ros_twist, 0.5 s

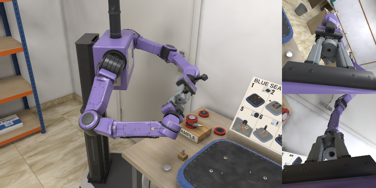R 380 -341 295, 12 99 0, -65 8 75, 30. L 406 -340 318, -28 -95 -15, -66 7 75, 37. Base. Camera 324 -1366 883, -9 88 -47, 100 10 0

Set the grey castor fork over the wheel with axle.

right_twist: {linear: {x: 0.001, y: 0.000, z: -0.001}, angular: {x: 0.00, y: 0.00, z: 0.00}}
right_gripper: {position: 0.086}
left_twist: {linear: {x: 0.000, y: 0.000, z: 0.000}, angular: {x: 0.00, y: 0.00, z: 0.00}}
left_gripper: {position: 0.027}
cmd_vel: {linear: {x: 0.000, y: 0.000}, angular: {z: 0.000}}
